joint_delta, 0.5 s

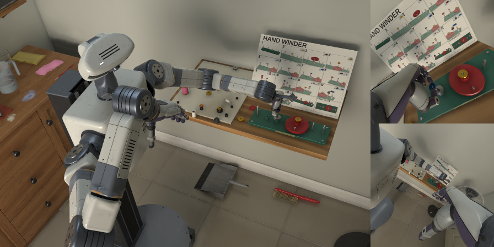R joints -67 130 126 118 -49 89 -172, 299 -118 458, -1 0 -100, 18 98 0, 96, tips 15 -12 123, 21 106 124, 4 106 125, -13 107 122, -28 104 102. L joints 33 49 -26 101 16 -113 97, 536 462 74, 9 3 -100, -11 -99 -4, 8, tips 18 -30 107, 18 -62 108, 6 -44 67, -10 -42 60, -21 -40 54. Torso joints 694. Base. Camera 680 -744 1186, -32 64 -70, 93 36 -9

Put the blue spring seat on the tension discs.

R499499500500499500499500 L548502445464523479490497t499498499i500504499m500500500r500500500l501500500 B500500500
